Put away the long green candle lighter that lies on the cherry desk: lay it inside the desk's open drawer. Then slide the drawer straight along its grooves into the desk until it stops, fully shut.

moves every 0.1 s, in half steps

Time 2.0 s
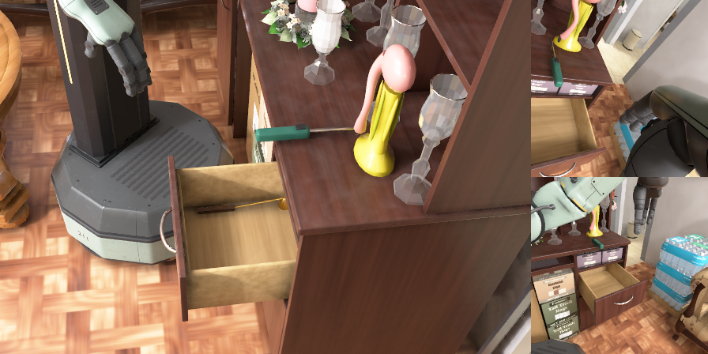C549 R444702494500600500581500442115t519487648i527625649m505626650r484626645e438695573

hold
R508502501500502498500t500503501i500496501m500496500r500496500
R520506502502506498500t500507501i500493501m500493500r500493500
R538514502504510496500t500510501i500491500m500490500r500490500
R559522504505516491500t500511500i500490500m500489500r500490500
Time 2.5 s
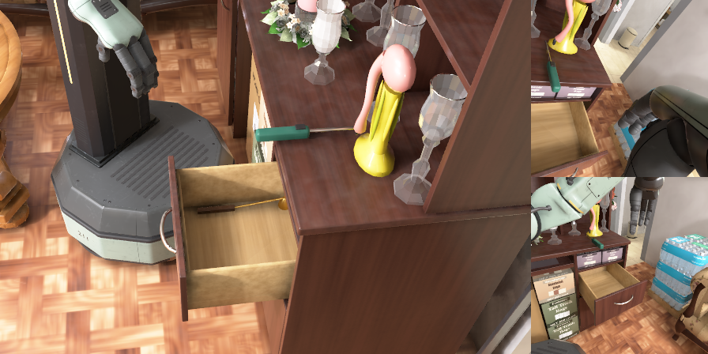C549 R450704494503600502578499437101t520496649i527616650m505617650r484617645e440695576

R575528507507522489500t500510500i500490500m500489500r500489500
R587530507507526487500t500511500i500490500m500489500r500489500
R593532509507526485500t500511500i500490500m500489500r500489500
R593534509509526485500t500505500i500499500m500499500r500495500
R593534509509526485500t501516499i500492500m500496499r500495500
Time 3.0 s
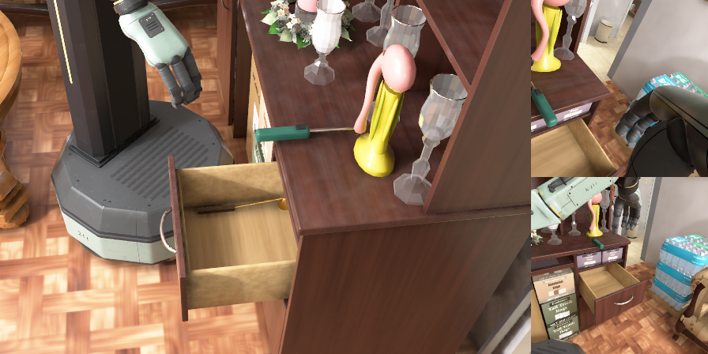C549 R475713497515598509560498420075t520510649i527604650m505604650r484603645e445697588

R595534509506528483500t499500500i500498500m500498500r500498500
R595536509506528483500t500501500i500496500m500495500r500498500
R593536509507526485500
R593534509507528485500t500499500
R593534509507528485500
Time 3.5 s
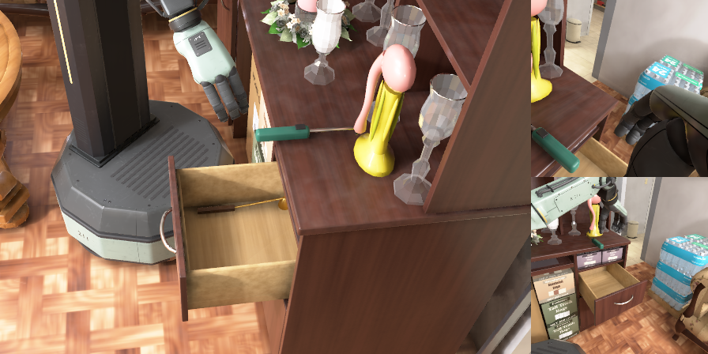C549 R501722499530595510537498407068t519513649i527600650m505600650r484601645e445697597

R589532509507526485500
R579530508507522485500
R561524506505518487500
R543514504503512492500
R524508502502508496500
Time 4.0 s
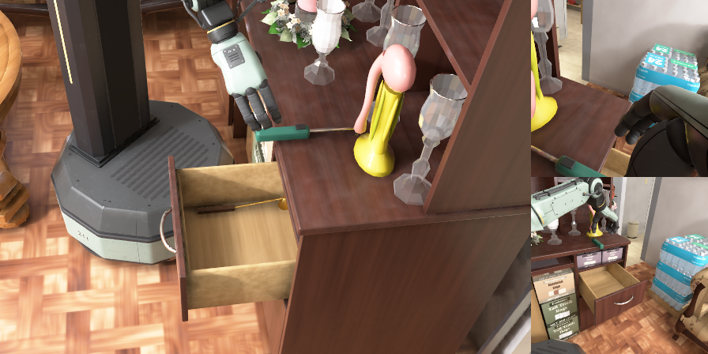C549 R519728501541591509521500402068t519513649i527599650m505600650r484601645e445697598

R510504501
hold
hold
R504510502t500502500i500498500m500498500r500498500
R510522503t500504500i500496500m500495500r500495500
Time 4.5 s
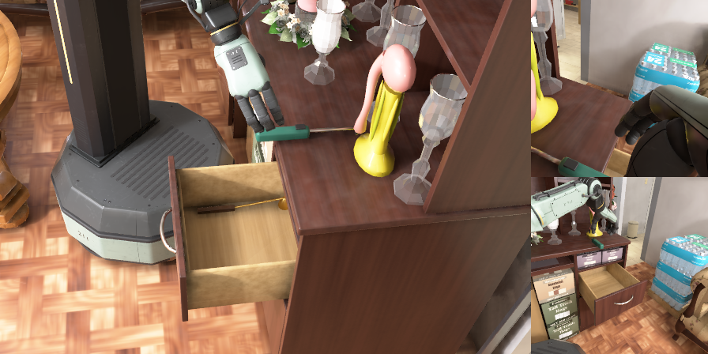C549 R520730501541591509520500402066t519513649i527599650m505599650r484600645e445697598

R517536506t500505500i500495500
R523548506t500504500i500495500m500495500r500495500
R523552506t500504500i500495500m500495500r500495500
R523548506t500504500i500495500m500495500r500495500
R519542506t500504500i500494500m500495500r500495500
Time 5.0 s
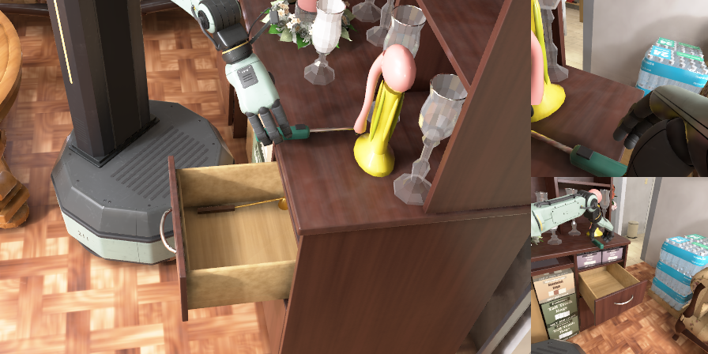C549 R526743503541591509521501402052t520520649i527591650m505590650r484592646e444697598

R517534504t500504500i500494500m500495500r500495500
R512528503t500504500i500494500m500495500r500495500
R510522503t500504500i500494500m500495500r500495500
R506512501t500504500i500494500m500495500r500495500
Rt500505500i500494500m500495500r500495500
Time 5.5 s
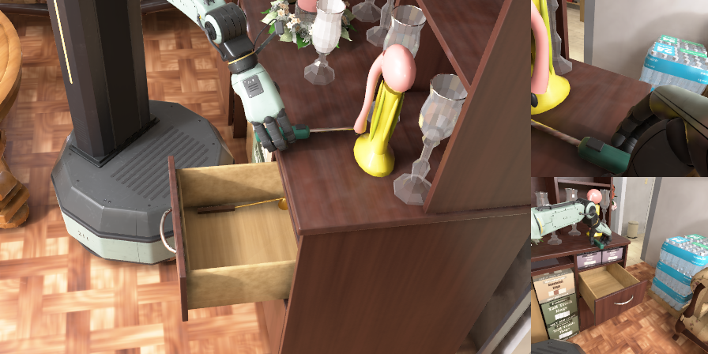C549 R528749503541591509520500402037t520525649i527581650m505582650r484584645e445697597

Rt500505500i500494500m500495500r500495500
Rt500505500i500494500m500495500r500495500
Rt500505500i500494500m500495500r500495500
Rt500505500i500493500m500495500r500495500
Rt500505500i500493500m500495500r500495500
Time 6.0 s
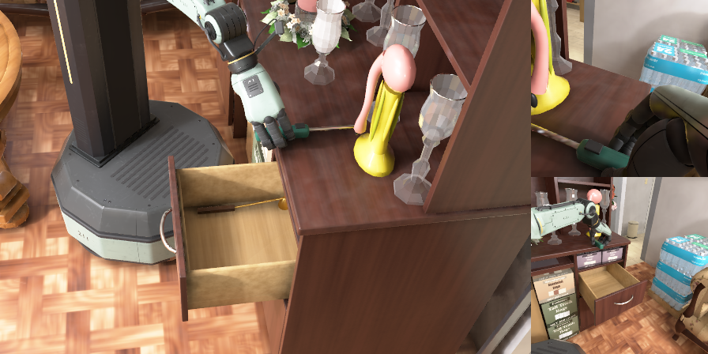C549 R528749503541591509520500402023t520532649i527573651m505575650r484576646e445697597

Rt500501500i500498499m500495500r500495500
Rm500495500r500495500
Rt500503499i500497499m499500500r500495500
Rt500512497i500492498m500499499r500493500
Rt501520495i500488497m500498498
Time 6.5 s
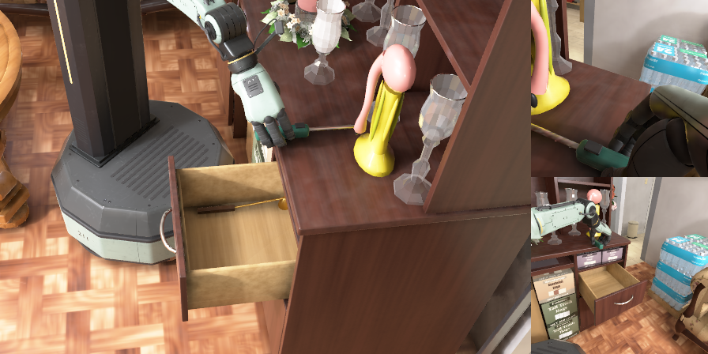C549 R528749503541591509520500402020t520532649i527571650m505572650r484569646e445697597

R500498500t501525493i499485495m501495497r500496498
R496486500t501524493m500495498r500495498
R490472499m500496499
R467462495i500485495r501497499
R439460494r501496499
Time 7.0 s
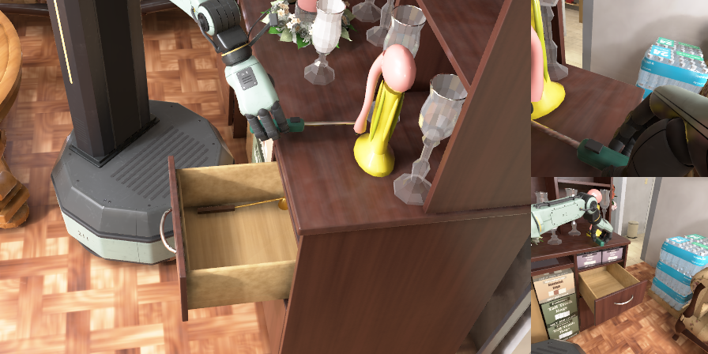C549 R523742503541591509520500402018t520533649i527571651m505571649r484568646e444697598

R415468492
R400480488500498500500
R395494478
R398500468
R400506464500502504500
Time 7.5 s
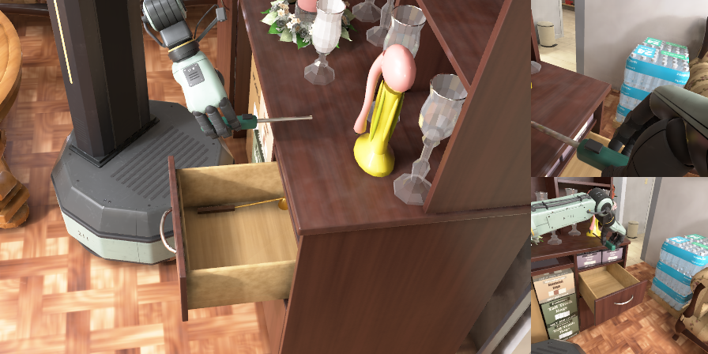C549 R496739497542590509521500402018t521533649i527571651m505571649r484568646e444697604

R402512462499504506500
R410516465499502508500
R421518470499502512500
R442516478499502512500t500522494r501495498
R462510486499500510500
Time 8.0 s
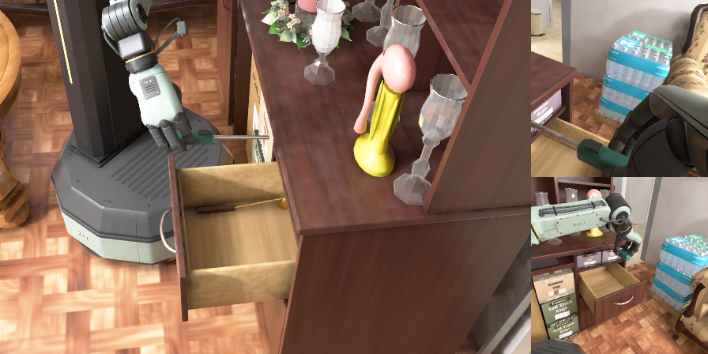C549 R475743489535593507519500402019t520533649i527571651m505571649r484568646e446697600

R481506494
hold
hold
hold
R500502500
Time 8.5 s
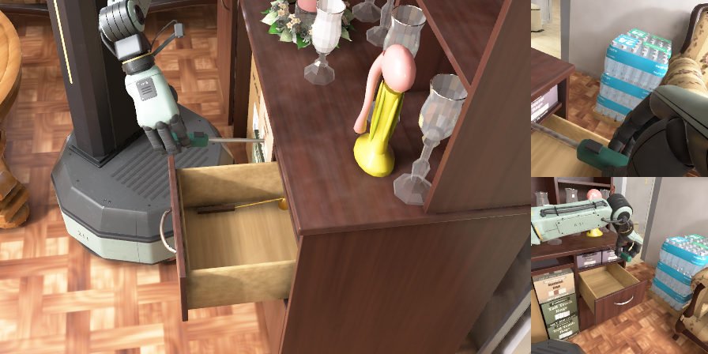C549 R474743489533594507519501402019t520533649i527571651m505570649r484568646e446697599

R500512500e500512500
R500524500e500526500
R500536500e500538500
R500546500e500542502
R500552500e500542502
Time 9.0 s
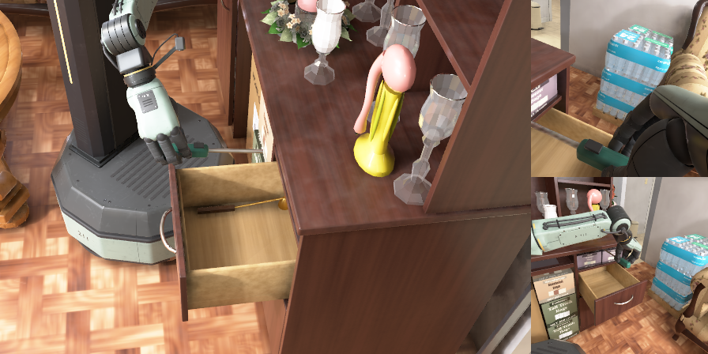C549 R474753489533594507519501402019t520533649i527571651m505570649r484568646e446705599

R500546500e500540502
R500540500t499523494e500540500
R500538500e500540500
R500540500e500540500
R500536500e500540500
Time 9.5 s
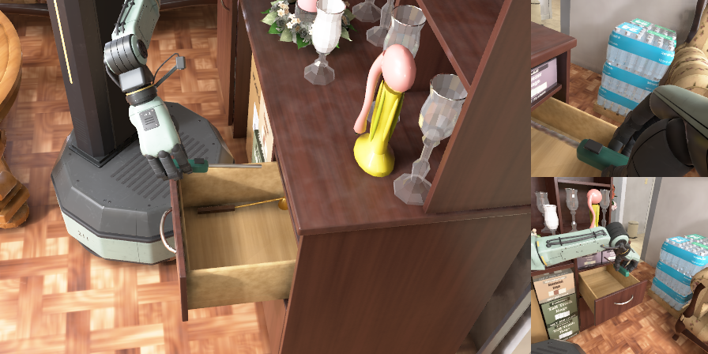C549 R474765489533594507519501402019t520533649i527571651m505570649r484568646e446716599

R500538500e500540500
R500540500e500540500
R500540500e500540500
R500538500e500540500
R500538500e500540500
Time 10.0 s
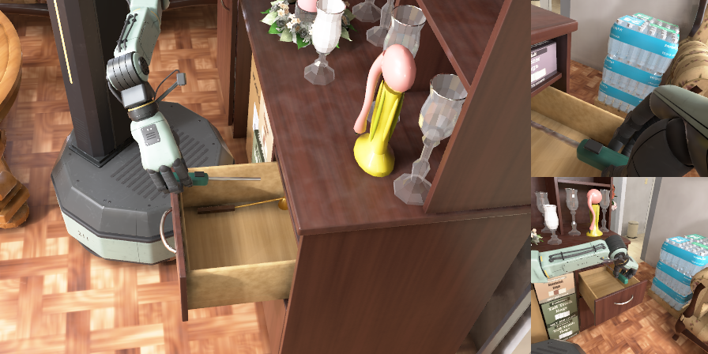C549 R474776489533594507519501402019t520533649i527571651m505570649r484568646e446727599

R500536500e500540500
R500528500m501497499r500494497e500540500
R500516500e500530500
hold
hold
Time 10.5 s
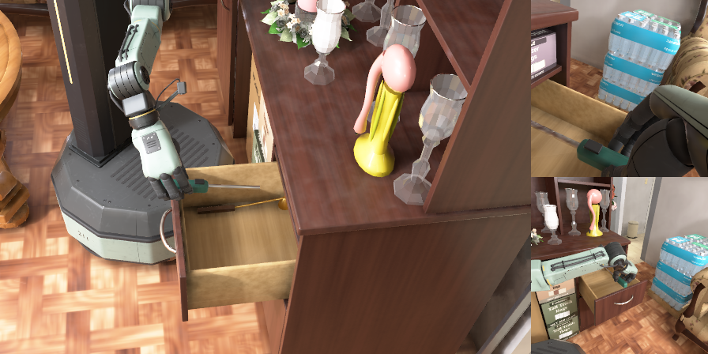C549 R474781489533594507519501402019t520533649i527571651m506570649r484568645e446735599

hold
hold
hold
R506504501498500504500
R516508502499500510500t498523493m500498499r501496498
R533516505498500516500
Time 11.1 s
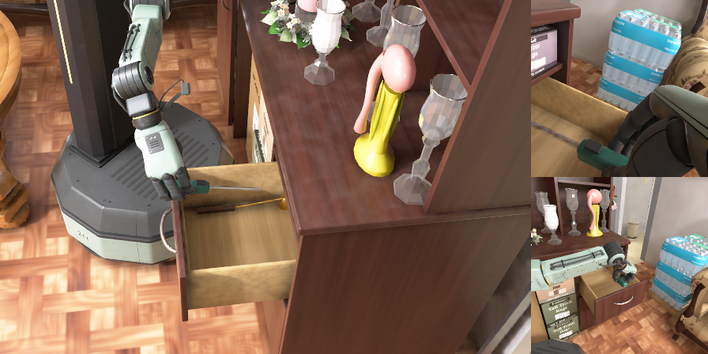C549 R475782489530595507519501402019t520533649i527571651m506570649r484568645e446735599

R549526505496498522500
R565538508498496520500
R573546509497496512500
R573554511498498502500
R569560509499498494500
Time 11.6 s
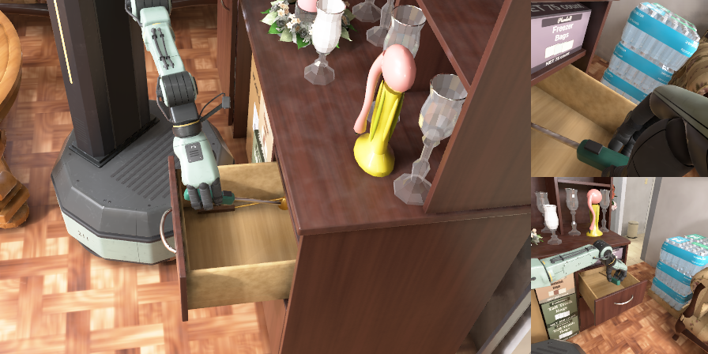C549 R492793491516599505521502402019t520533649i527571651m506571649r484569646e445735598

R561564508501498490500
R555570509501498486500
R549576507502498484500
R543580506502498484500
R537582504502500482500
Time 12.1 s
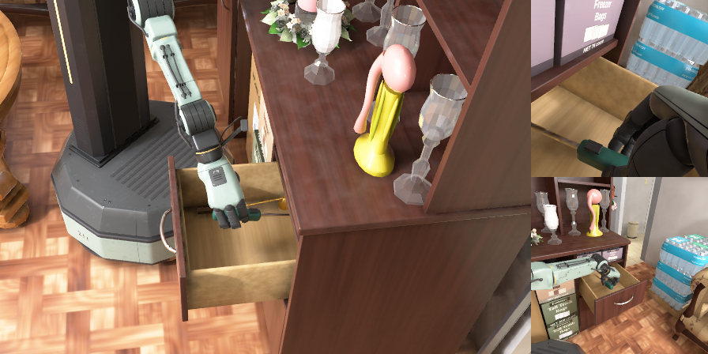C549 R508813493527596508524501403019t520533649i527571651m506571649r484569646e447735592

R531582505502500482500
R524576502500500484500
R516566500501500488500
R508550501501502490500
R502532500
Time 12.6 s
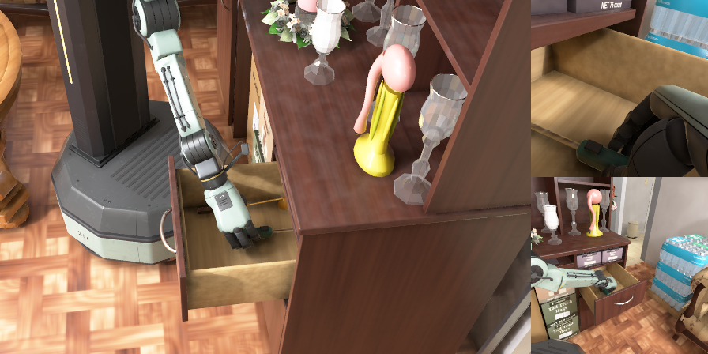C549 R515832494539592510525500403019t520533649i527571651m506571649r484569646e452734582

R500516500
R500504498500500498500
hold
hold
Rt499517495i500489496r500498499
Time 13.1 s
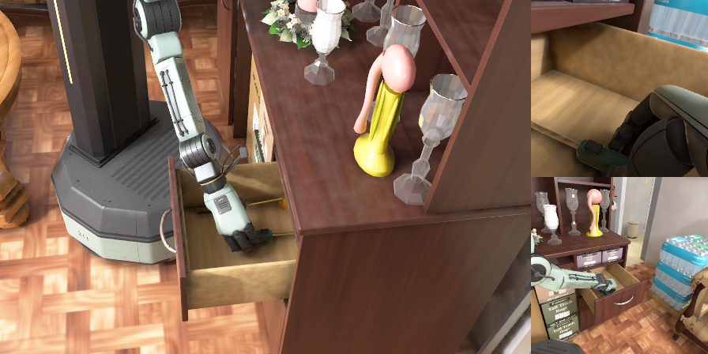C549 R515833494540591509524499403019t520533649i527571651m506571649r484568645e452734581

Rt499506499i500496499m500499500r500499500
Rt500499500i500501500m500501500r500501500
hold
Ri500501500m500502500r500502500
Rt500500499i500501500m500502500
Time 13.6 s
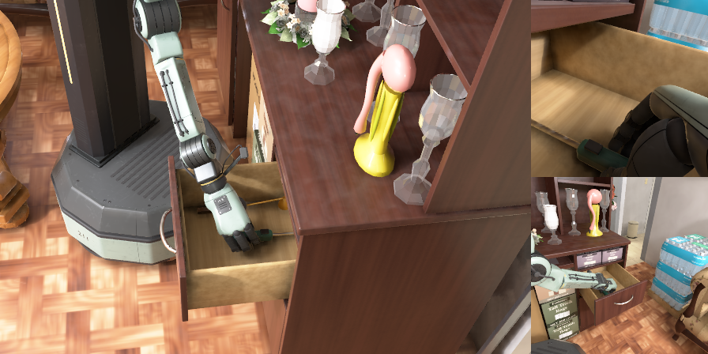C549 R515833494540591509524499403023t520530650i527572651m506572649r484568644e452734581

Rt500498500i500503500m500504500r500505501
Rt499495499i500509499m500507500r500508501
Rt499493499i500512499m500510500r500516501
Ri500512499m500511500r500516501
Rt500498500i500507500m500508501r500515501
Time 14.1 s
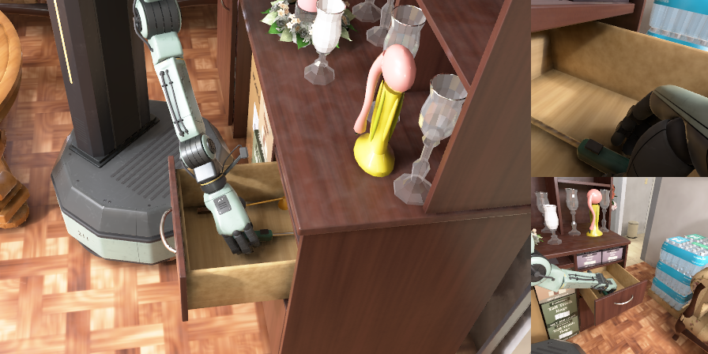C549 R515833494540591509524499403040t519524648i527584650m506583649r485580644e452734581

Rt500501500r499517500
R500500502r499515500
R498488500500500502500t500502500r499512501
R494470499500500504500i500499500
R486450497498498504500r500494501
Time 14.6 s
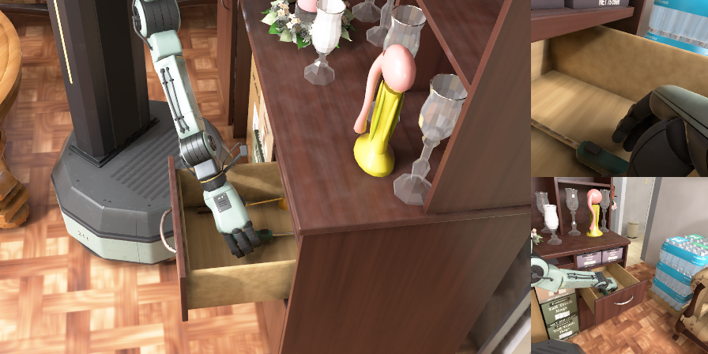C549 R514830494539592509524500403043t520525648i527587650m506587650r484599645e451734583

R476436496496496502500r500490500
R459422496496494500500r500490500
R445414493496492498500
R439410492494492497500
R439410492493492495500
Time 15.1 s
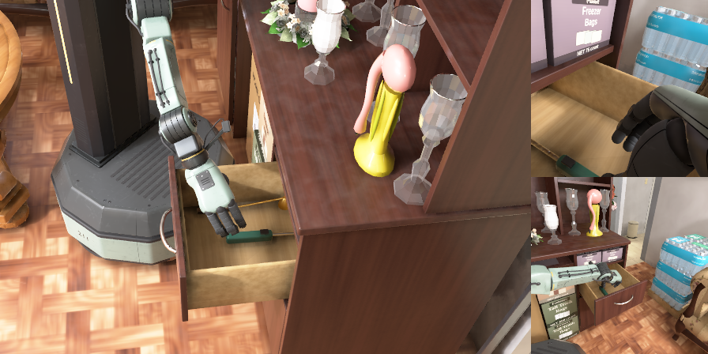C549 R502809492538592507529495405042t520526649i527586650m506587650r484588645e446735595

R435412492493490495500
R429418491494490497500
R418428488494490497500
R410440487493488495500
R404462487493486495500
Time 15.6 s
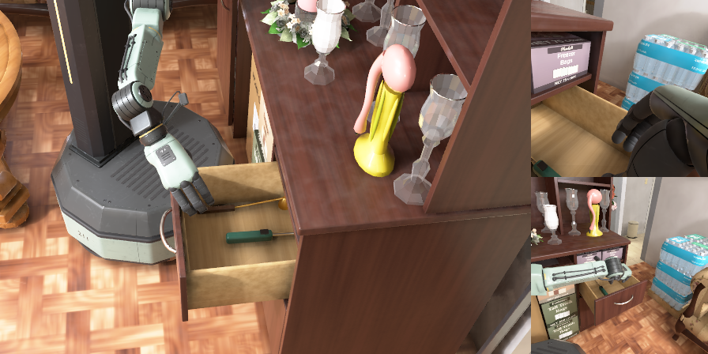C549 R481788490542591504537487408042t520526649i527586650m506587650r484587645e446735599

R399488490491486495500
R399510494487480491500
R401526500483476490500
R412538503483476490500
R428546505485476491500
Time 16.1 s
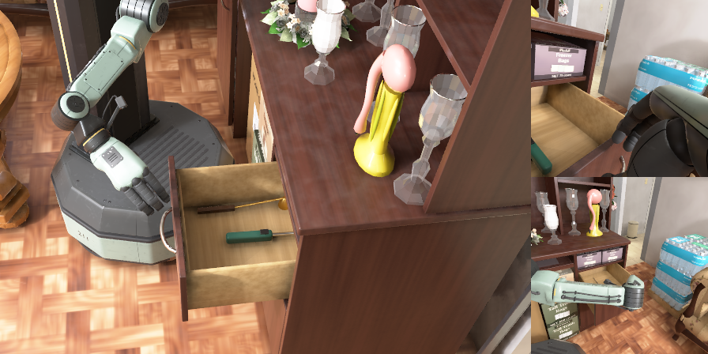C549 R456791489549587500552471419042t520526649i527586650m506587650r484587645e442735587

R450552505487480493500
R482562506489486495500
R507562507494492499500
R517548506
R517528504
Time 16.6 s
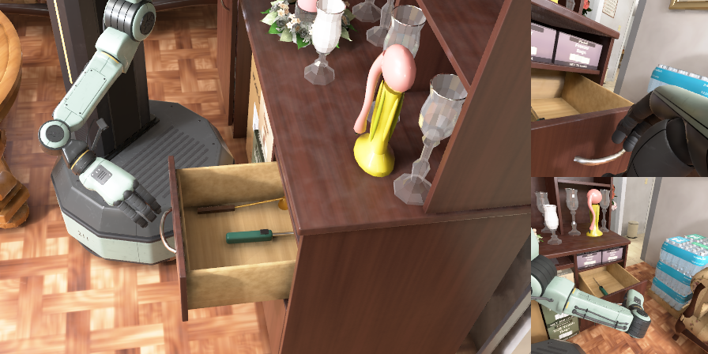C549 R452806491553585499559462429042t520526649i527586650m506587650r484587645e436733578

R508510501
hold
R500500500500500500500
R500500500
hold
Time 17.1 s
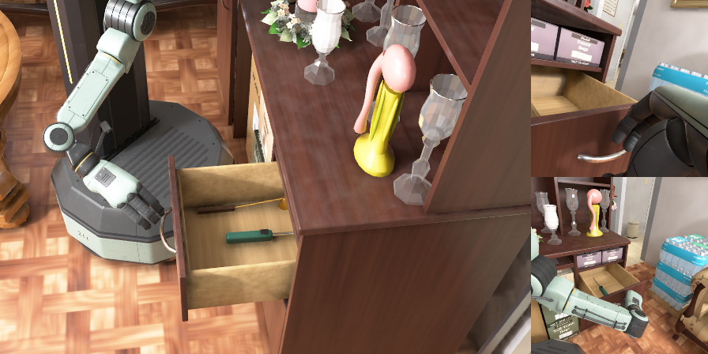C549 R453807491553585499559462429042t520526649i527586650m506587650r484587645e436733578

hold
R512500503
R524500504
R533500507
R537500508
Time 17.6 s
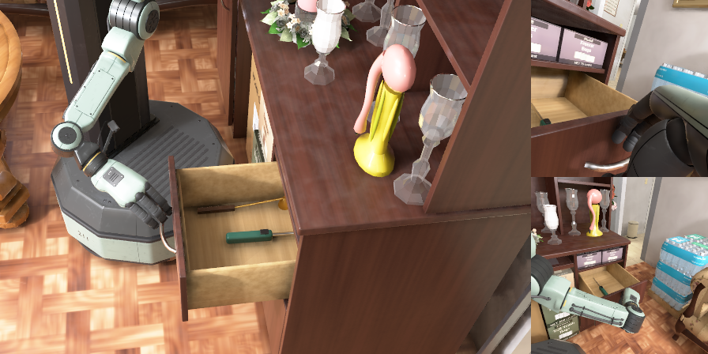C549 R458807492553585499559463428041t520526649i527585650m506587650r484587645e438733580

R549500507
R563502512i500503500
R576502515
R584502516i501505501
R588502517
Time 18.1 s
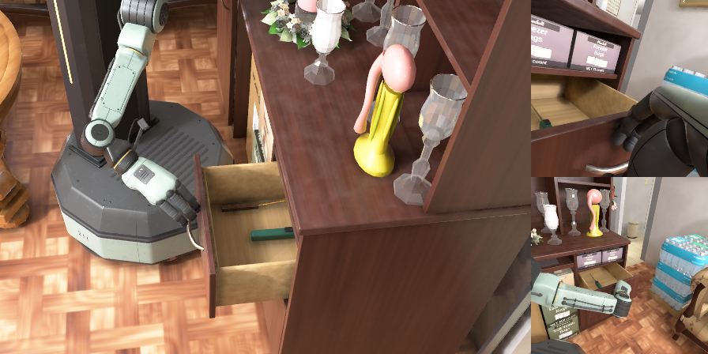C549 R477807495553585499559463428041t520526649i527584649m506587650r484587645e443735587

R588500517i501506501
R588500515
R590500515i501506501
R588500515
R586500516
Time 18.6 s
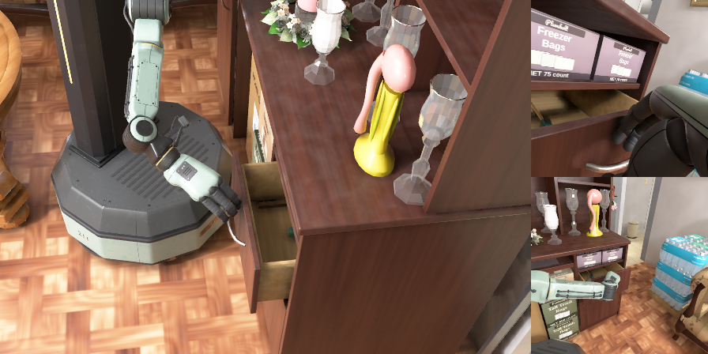C549 R500807499552585500559463428041t520526649i527586650m506587650r484587645e446735594

R584500514i501506501
R578500512
R561498510
R543498508
R531498505
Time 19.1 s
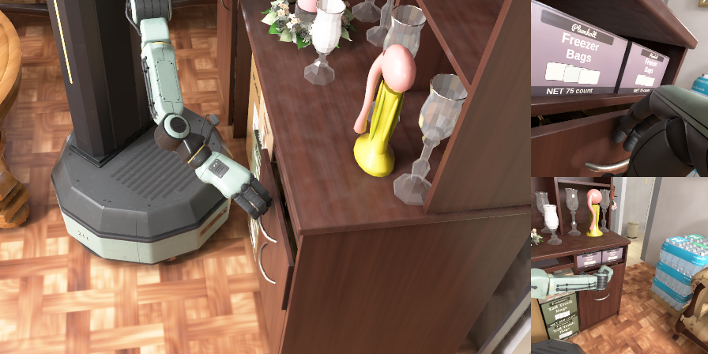C549 R517807502552585499559463428042t520526649i528588650m506587650r484587645e446735595

R524500504i500504500
R522500504
R520498504i500503500
hold
hold
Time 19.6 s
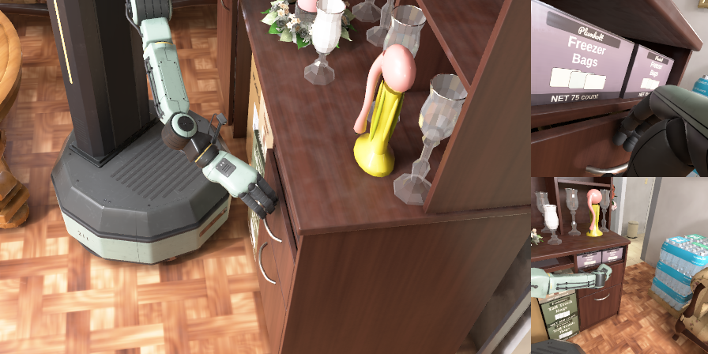C549 R520807502553585499558462428040t520526649i525584649m506587650r484587645e446735595

R508502503i502508501
Ri503508501
Rt500498500i503511502m500502500r500502500
R498498502t500495500i504516501m500505499r500505500
R484494500t500491500i505521501m500508500r500508500
R463484494t500489500i505525500m500510500r500510500
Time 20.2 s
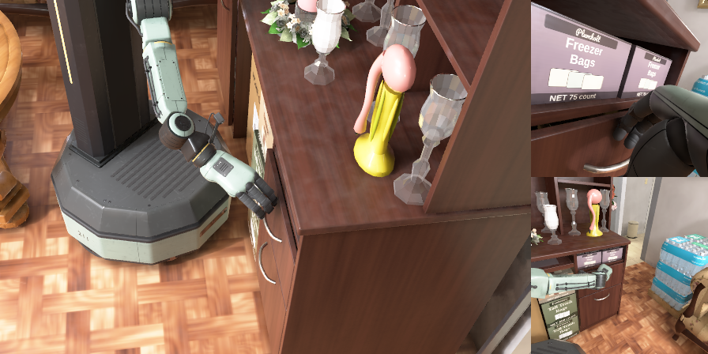C549 R518806502553585499559462428056t519520649i529596650m506593650r484594645e446735596

R445478491t500488500i504525498m500511500r500511500
R433476491i500509499m500509500r500509500
R431476489t500495500i497496500r500505500
R430476487i496490501
R437480488
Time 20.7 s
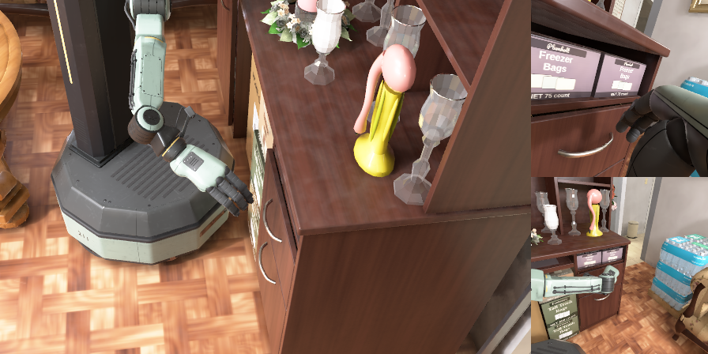C549 R500799499553585499559462428076t519509649i528605649m506603650r484604645e446735598

R451484493
R467490495
R484496498
hold
hold
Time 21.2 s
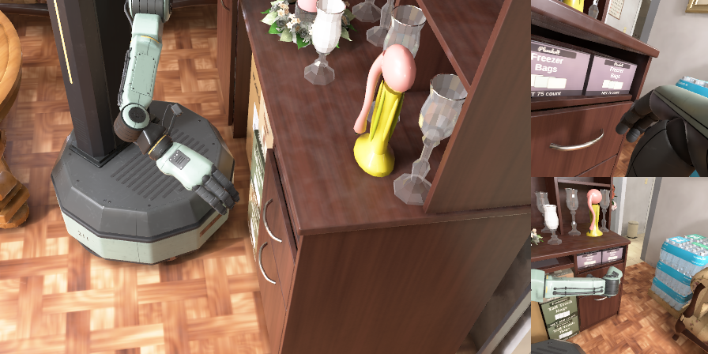C549 R494797498553585499559462428076t519509649i527604650m506603650r484604645e446735598

hold
hold
hold
hold
hold
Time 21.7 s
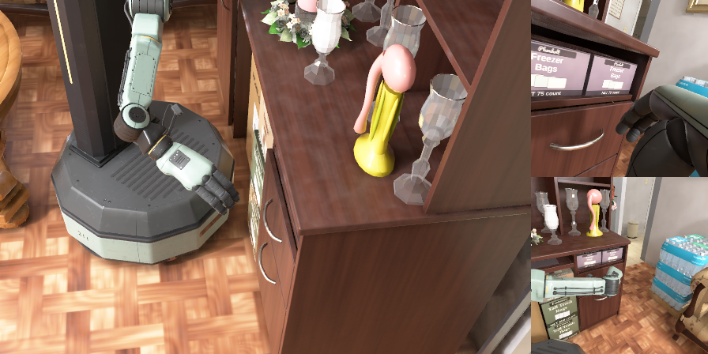C549 R494797498553585499559463428076t519509649i527604650m506603650r484604645e446735598

hold
hold
hold
hold
hold
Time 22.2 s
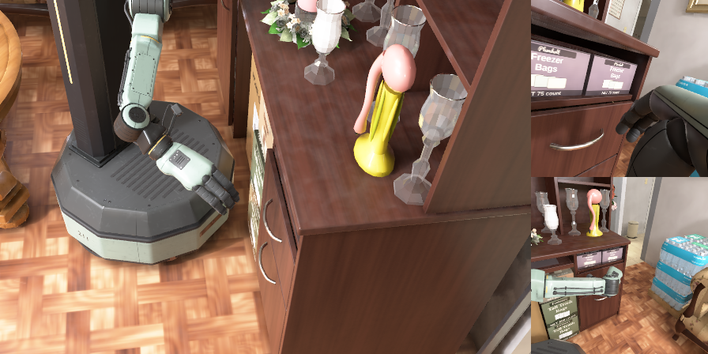C549 R494797498553585499559463428076t519509649i527604650m506603650r484604645e446735598

hold
hold
hold
hold
hold
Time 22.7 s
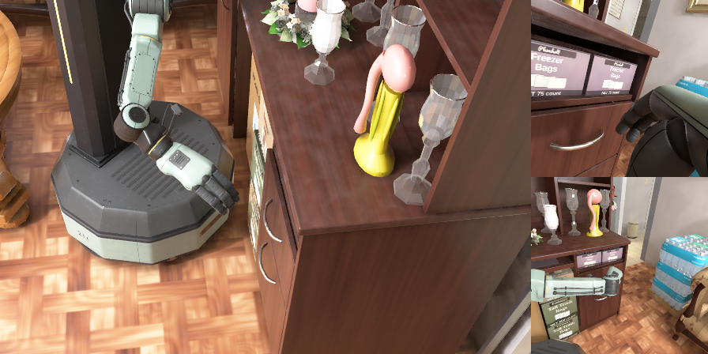C549 R494797498553585499559463428076t519509649i527604650m506603650r484604645e446735598

done
